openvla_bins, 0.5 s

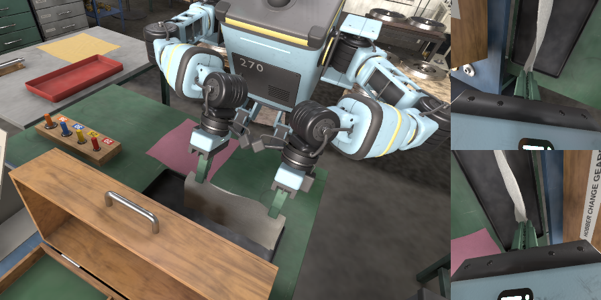R -56 62 603, -27 88 40, -39 28 -88, 2. L 107 132 557, -27 88 39, 39 -28 88, 2. Base. Camera 634, 11 -73 -68

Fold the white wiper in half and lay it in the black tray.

82 168 90 106 120 133 7 81 169 91 108 119 134 6 128 128 128
